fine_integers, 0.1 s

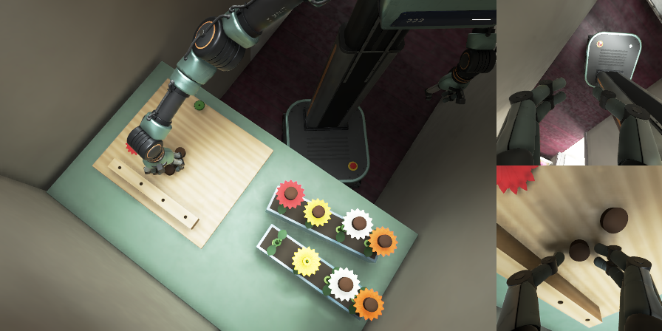R 299 -679 41, 4 4 -100, -30 95 3, 44, tips 0 -31 145, 12 30 147, -12 30 147. L 54 253 12, 0 3 -100, 1 -100 -3, 39, tips 0 29 145, 12 -28 147, -12 -28 147. Base. Camera 592 -433 1168, -25 1 -97, 3 100 1
29896,-67877,4092,-4711,30548,519,4391,0,-3098,14537,1151,3010,14658,-1151,2996,14658,5392,25343,1185,-31132,-177,-69,3947,0,2878,14545,1152,-2779,14673,-1151,-2779,14673,0,0,0

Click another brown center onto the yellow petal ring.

30007,-67918,3060,-4725,30558,467,3528,0,-2598,14537,1151,2510,14658,-1151,2496,14658,5454,25350,1188,-31135,-175,-40,3966,0,2942,14614,1152,-2798,14701,-1152,-2798,14701,7,-9,0
